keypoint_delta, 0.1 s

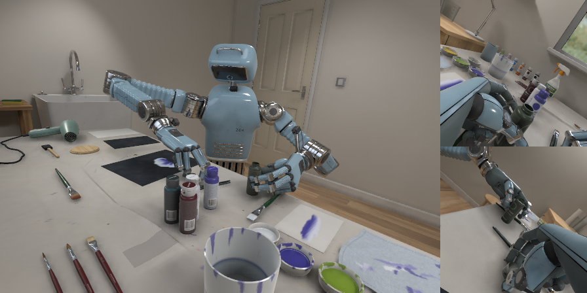R -69 278 637, 4 100 -3, 79 -5 -61, 35, tips 17 65 125, 26 116 127, 7 117 127, -9 63 71, -20 60 63. L 116 242 574, -92 34 19, 20 0 98, 51, tips 16 -55 128, 26 -123 128, 7 -123 127, -9 -63 71, -20 -61 62. Camera 293, 2 27 96, 100 -7 0

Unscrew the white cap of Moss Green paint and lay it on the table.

R500492500504501496497501502t500501500i500501501m500500500r500500500l501500500 L500500500t500500500m500500500r500500500l500500500
